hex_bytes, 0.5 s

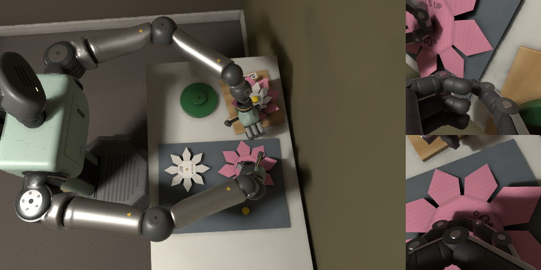R 192 1256 280, 13 85 51, 97 0 -25, 0, tips 0 -21 137, 23 -40 43, 0 -12 141, -23 -40 40. L 199 1241 406, 29 85 -45, -29 52 80, 0, tips 0 0 145, 23 -11 108, 0 -11 108, -23 -11 108. Base. Camera 1291, 0 95 31, 100 0 0

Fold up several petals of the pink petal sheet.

8027F5803800800800FFF80080780E8008008008008008008008008009FF94E85A7FB90276EFFF800800800800800800800800800800800800800800800
